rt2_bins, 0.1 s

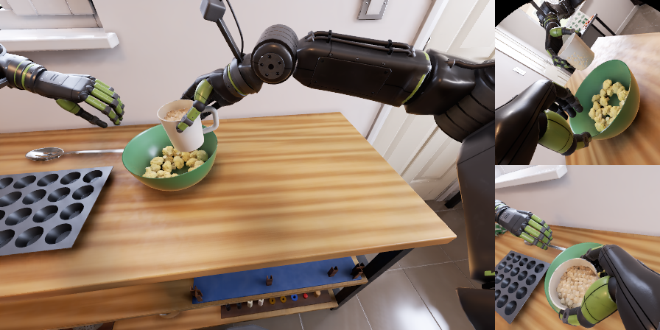R 489 82 221, -24 74 -63, 97 20 -13, 73, tips 16 6 124, 20 93 125, 3 95 125, -13 94 122, -28 91 109. L 583 279 172, 16 -38 -91, 24 91 -34, 33, tips 15 -23 125, 21 -71 125, 4 -70 125, -13 -71 122, -28 -73 109. Base. Head -7 43. Camera 106 -9 435, 72 -9 -68, -12 -99 0

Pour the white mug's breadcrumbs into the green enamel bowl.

0 146 132 131 126 126 134 100 128 129 128 128 128 128 128 128 128 129 129 128 128 127 128 128 128 128 128 128 128 170 128 128 128 128 128 128 128 128 128 128 128 128 128 128 128 128 128 128 128 128
